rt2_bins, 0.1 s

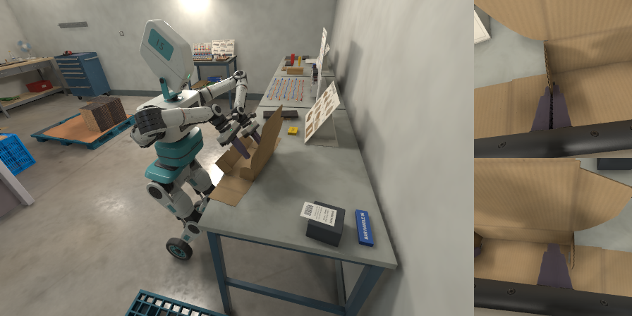R 485 -87 122, 55 9 -83, -11 -98 -18, 0. L 505 165 20, 65 -9 -76, -13 -99 0, 2. Base. Camera 783 -888 699, -33 76 -57, 93 36 -6

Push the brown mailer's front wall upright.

0 128 128 128 128 128 128 255 128 128 128 128 128 128 249 128 128 128
